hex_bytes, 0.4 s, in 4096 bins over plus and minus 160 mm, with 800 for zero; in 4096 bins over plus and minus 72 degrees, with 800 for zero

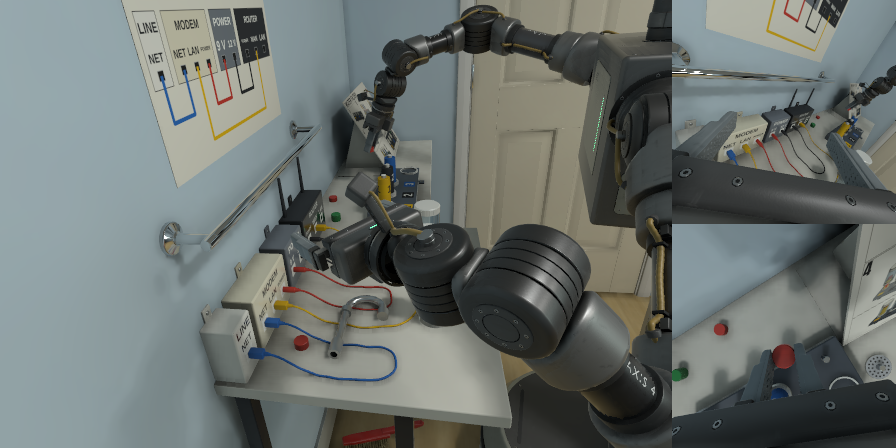R 71 389 1290, -33 93 19, 50 0 86, 25. L -24 254 501, -48 14 87, 86 -12 49, 110. Camera 528, -5 45 89, 99 10 0

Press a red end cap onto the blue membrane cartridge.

4E369A57A82380479BDD7800800800800800800000
